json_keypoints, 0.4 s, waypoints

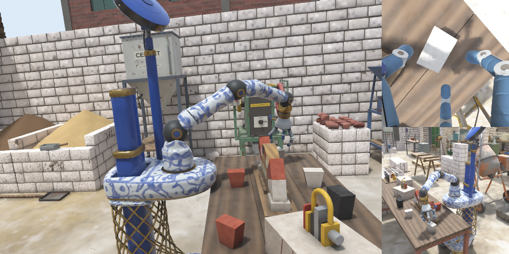R 583 352 120, -5 25 -97, 98 20 0, 82, tips 0 -61 147, 37 21 147, -37 22 146. Base. Camera 315 -1155 524, -15 97 -19, 99 14 -8
{"arm": {"points": [589.1, 322.2, 236.5, 532.4, 341.8, 120.6, 632.8, 362.3, 120.2], "thumb": [0.0, -61.4, 146.8], "index": [37.5, 21.4, 146.5], "middle": [-37.0, 22.2, 146.1]}, "base": [0.0, 0.0, 0.000]}

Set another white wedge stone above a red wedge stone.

{"arm": {"points": [588.2, 333.8, 165.3, 531.2, 354.7, 49.8, 631.9, 374.3, 49.2], "thumb": [0.0, -62.2, 147.0], "index": [36.6, 22.2, 146.0], "middle": [-37.7, 22.4, 146.5]}, "base": [0.1, 0.2, 0.000]}
